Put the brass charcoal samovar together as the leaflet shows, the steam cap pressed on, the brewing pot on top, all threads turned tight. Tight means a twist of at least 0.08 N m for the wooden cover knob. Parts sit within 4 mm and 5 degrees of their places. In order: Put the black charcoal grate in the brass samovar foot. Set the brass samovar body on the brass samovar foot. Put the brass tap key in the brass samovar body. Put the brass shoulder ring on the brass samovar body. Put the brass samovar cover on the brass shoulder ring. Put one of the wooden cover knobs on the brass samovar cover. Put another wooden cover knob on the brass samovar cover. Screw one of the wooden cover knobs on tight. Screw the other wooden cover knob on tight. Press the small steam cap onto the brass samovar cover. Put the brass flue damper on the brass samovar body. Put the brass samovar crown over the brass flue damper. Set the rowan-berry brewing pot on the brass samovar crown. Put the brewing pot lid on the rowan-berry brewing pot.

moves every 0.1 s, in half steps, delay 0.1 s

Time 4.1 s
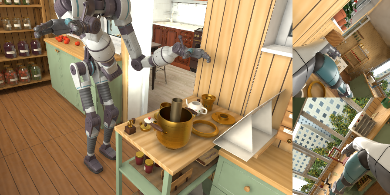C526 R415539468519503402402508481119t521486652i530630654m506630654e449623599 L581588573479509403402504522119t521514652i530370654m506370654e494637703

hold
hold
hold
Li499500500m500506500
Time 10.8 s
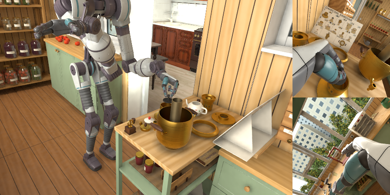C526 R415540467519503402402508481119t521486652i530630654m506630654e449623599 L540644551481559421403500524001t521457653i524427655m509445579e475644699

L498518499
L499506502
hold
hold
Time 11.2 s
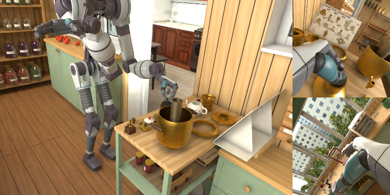C526 R415539468519503402402508481119t521486652i530630654m506630654e449623599 L540647550480558421403500524001t521457653i524427655m509445579e475644699

L498512499
L497524501
L497530501
L499526502
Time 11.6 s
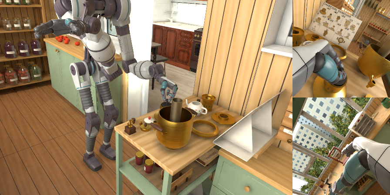C526 R415540467519503402402508481119t521486652i530630654m506630654e449623599 L540650550480558421403500524001t521457653i524427655m509445579e473644700

L500522500
L500518500
L500512500
hold
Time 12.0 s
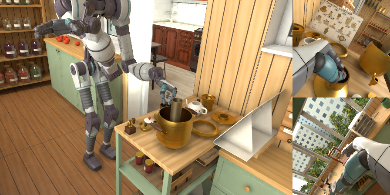C526 R415540467519503402402508481119t521486652i530630654m506630654e449623599 L540655550480558421403500524001t521457653i524427655m509445579e472644700

L500502500
hold
hold
L500502500t503490497i502511496m500499500
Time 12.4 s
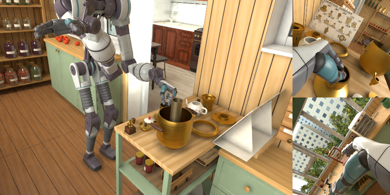C526 R415540467519503402402508481119t521486652i530630654m506630654e449623599 L540655550480558421403500524001t521457653i524427655m509445579e472644700

Lt501497499i501504499m500499500
Lt499500500i500499500m500501500
Lt499500500m500501500
Lt500501500i500499500
Li500499500
Lt500503500i499497500
Lt500507500i499492500m500500502
Lt500507500m500501505
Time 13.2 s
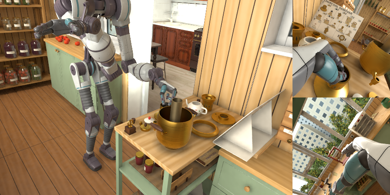C526 R415540467519503402402508481119t521486652i530630654m506630654e449623599 L540655550480558421403500524006t521461653i524424655m509445579e472644700

Lt500504500m500501510
hold
hold
L499498502m500500503
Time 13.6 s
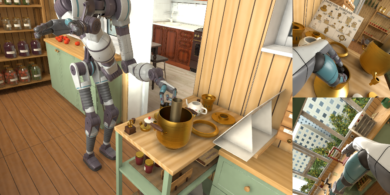C526 R415540467519503402402508481119t521486652i530630654m506630654e449623599 L540655550480558421403500524014t521466653i523417655m509446588e472644700

L501494505m500500503
L504486509
L504476516m500499502
L504468521m500499502
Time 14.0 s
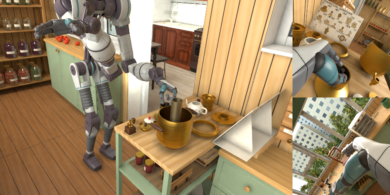C526 R415540467519503402402508481119t521486652i530630654m506630654e449623599 L540653551481558421403500524014t521466653i523417655m509446591e473644701

L505472519
L503480514
L503490507
hold
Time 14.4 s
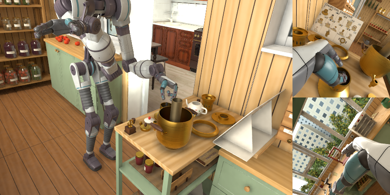C526 R415540467519503402402508481119t521486652i530630654m506630654e449623599 L541648555480558421403500524015t521466653i523417655m509446593e474643704

hold
hold
hold
Lt500505501i500493501m499500505
Lt500519503i500478502m498494527
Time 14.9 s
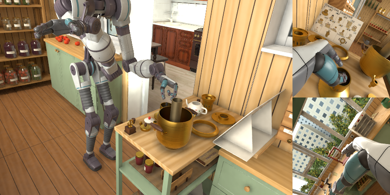C526 R415540467519503402402508481119t521486652i530630654m506630654e449623599 L541648555480558421403500524016t521467653i523416656m509446594e474643704

Lt500532502i507464501m498466552
Lt500540497i507466498m501438553
Lt500531496i506477497m502438533
Li505488497m501455509
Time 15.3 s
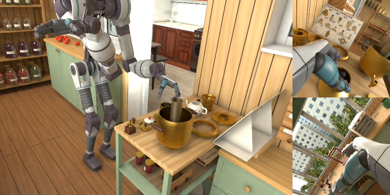C526 R415540467519503402402508481119t521486652i530630654m506630654e449623599 L541648555480558421403500524102t521507653i530378656m508391654e474643704

Lm501479501
Lm500490499
hold
hold
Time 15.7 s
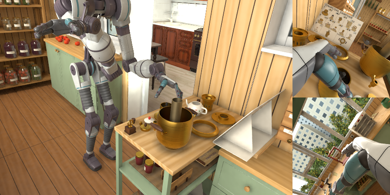C526 R415540467519503402402508481119t521486652i530630654m506630654e449623599 L541648555480558421403500524119t521514652i533370654m509370654e474643704

hold
Le526492516
Le554482531
Le570474538
Le575472539
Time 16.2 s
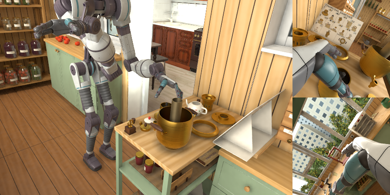C526 R415539467519503402402508481119t521486652i530630654m506630654e448623599 L541648555481558421403500524119t521514652i533370654m509369654e483640708

Le577470535
L498500499e576466533
Le575462527
Le574460524
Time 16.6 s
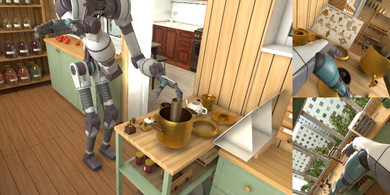C526 R415539467519503402402508481119t521486652i530630654m506630654e449623599 L541648555481558421403500524119t521514652i533370654m509369654e498634715

L500502500500502500500e572460520
L500500500e571458518
Le564460514
hold
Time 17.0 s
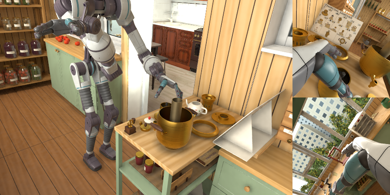C526 R415540467519503402402508481119t521486652i530630654m506630654e449623599 L541648555481558421403500524119t521514652i533370654m509369654e512626718

Le517488503
hold
hold
hold
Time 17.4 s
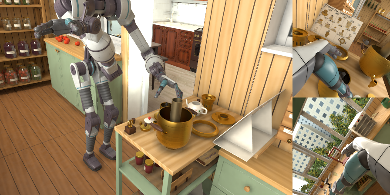C526 R415539467519503402402508481119t521486652i530630654m506630654e448623599 L541648555480558421403500524119t521514652i533370654m509369654e514624718

L502500501
hold
hold
Ri501500500
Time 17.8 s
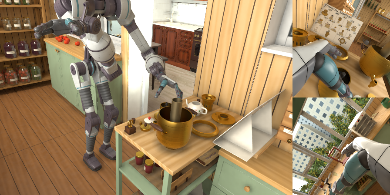C526 R415540467519503402402508481119t521486652i531629654m506630654e448623599 L541648555480558421403500524119t521514652i533370654m509369654e514624718

Ri502500500m501500500
Ri503500500m502500500
Rm503500500
Ri502500500
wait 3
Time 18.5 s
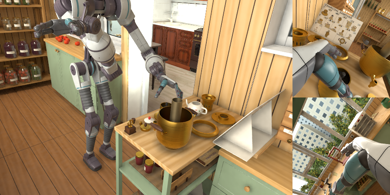C526 R415540467519503402402508481119t521486652i534629654m509630654e448623599 L541648555480558421403500524119t521514652i533370654m509369654e514624718

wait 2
Re491506495
Re473518483
Re456528473
Re448528470
Re461520479
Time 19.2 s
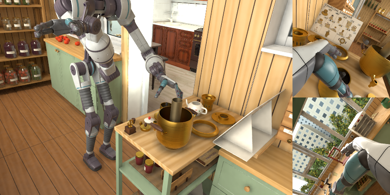C526 R415540468519503402402508481119t521486652i534629654m509630654e441628595 L541648555480558421403500524119t521514652i533370654m509369654e514624718

hold
hold
hold
hold
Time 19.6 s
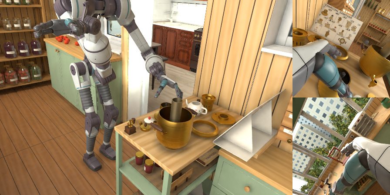C526 R415540467519503402402508481119t521486652i534629654m509630654e439629594 L541648555480558421403500524119t521514652i533370654m509369654e514624718

hold
hold
hold
R502502501i500499500 L501500498t500495501i500502501m500501500
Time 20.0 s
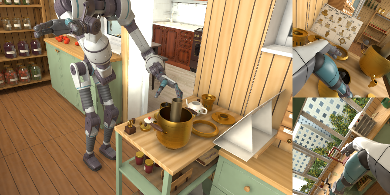C526 R415540467519503402402508481119t521486652i534629654m509630654e439629594 L541648555480558421403500524119t521514652i533370654m509369654e514624718

R510510499503498499500t500503501i500494501m500496500e479510492 L504498493500496504500t500491502i500506501m500504500
R523520497505494499500t500507501i500490501m500493500e456522485 L507496485499492509500t500489501i500510501m500508500
R541540494513490498500t500510501i500489500m500490500e430532476 L512492472499484513500t500489500i500510500m500510500
R558558493518484494500t500511501i500489500m500489500e414534468 L520488460500478516500t500489500m500511501
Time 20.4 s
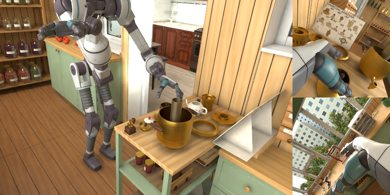C526 R420544467523507403403510478107t522493653i534619655m509624654e431633591 L542647552481557420402494519103t521502653i533382656m509377654e513626714

R568570492522482495500t500510500i500490500m500489500e404532462 L524486454501474522500t500490500i501506499m500511500
R573576491524480496500t500510500i500490500m500489500e403526455 L525486452500472523500t500489500i501508500m500511500
R577576493524478496500t500511500i500489500m500489500e406518450 L526484450500472523500t500489500i500510500m500511500
R577578493524478496500t500511500i500489500m500489500e411512443 L524488449502472524500t500488500i500510500m500511500
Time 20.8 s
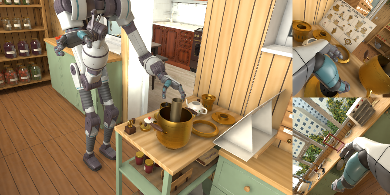C526 R435560466535520409407518468081t522506653i534606655m509609654e411638583 L548644542488554417402478500078t521489653i534391655m509391654e508632698

R577574493525478494500t500511500i500489500m500489500e415502436 L526482450502470524500t500490500i500511500m500511500
R576576490525478494500t500510500i500495500m500489500e419494434 L524484449500470523500t500498500i500511500m500511500
R576576490525478494500t500508500i500496500m500495500e422488431 L524484449501472522500t500499500i500504500m500505500
R575578492524478496500t500502500m500496500e435486434 L524488449503472523500t500499500i500504500m500504500e487498406
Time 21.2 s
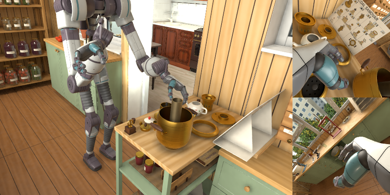C526 R452577465548532418413527459058t522518653i534596655m509597655e394638571 L553641531496553415410461481059t521482653i534403655m509403655e503634679

R575574492524478496500t500502500e470490461 L527484448502472524500t500499500i500501500m500501500e506484410
R577576493525478494500t500504499i500497499m500496499e501494487 L524486449502472524500t500494499i500505499m500503499e522472418
R580574492525478494500t500501500i501500500m500499500e504492486 L526482450500470523500t500499500i500501500m501500500e531464423
R580576492524478496500t500501500i500501500e499490478 L527484451500472523500t500497500i500502500m500502500e531462423
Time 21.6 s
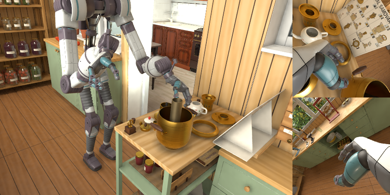C526 R468593464560542432420538453052t522522653i534593654m509594654e391636565 L559638521504553415424447463052t521478653i534406654m509405654e507629661

R576576490524480496500e510494487 L525484452500474523500t500501500i500499500m500499500e517466422
R573578491525480494500m500501500e524498498 L521484454502476520500e503470422
R578576491523478493500e520494491 L514488466502482515500t500501500m500499500
R578574491523478493500e505488473 L510492480501488510500
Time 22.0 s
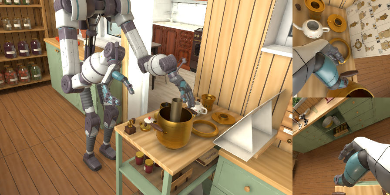C526 R484610463570550449428548450054t522521653i534595654m509595654e394635563 L564635511510554416440437452054t521479653i534405654m509405654e508623646

R578574491522480495500e508486472 L505498491
R577576493522480495500e524488484
R575572492522480495500e533490492
R569568491520482494500e535490493
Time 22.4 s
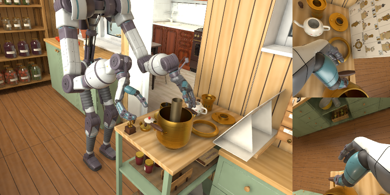C526 R500626462577554467437559449054t522521653i534595654m509595654e398633559 L564634510512554417442436450054t521479653i534405654m509405654e508622644

R554550493515486495500e527490491
R534532498511492497500e506490483
R515514498505496499500e497492482
Re496496491
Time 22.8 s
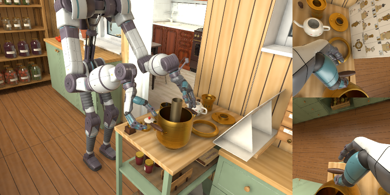C526 R508634461580555476442564450054t522521653i534595654m509595654e400631556 L565635510512554417442436450054t521479653i534405654m509405654e508622644

R502500501
hold
hold
hold
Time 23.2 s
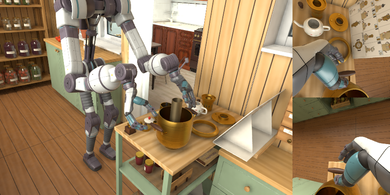C526 R509634461581554477442564450054t522521653i534595654m509595654e400631556 L565635510511554417442436450054t521479653i534405654m509405654e508622644

R516514496t500504500i500497500m500497500 L503512483500498500500t500496500i500503500m500503500
R531528491t500505500i500495500m500495500 L505522465t500495500i500504500m500505500
R540534489 L507528458t500495500i500504500
R535526489t500504500i500496500m500495500e511486481 L507524462502500501500t500496500i500504500m500505500
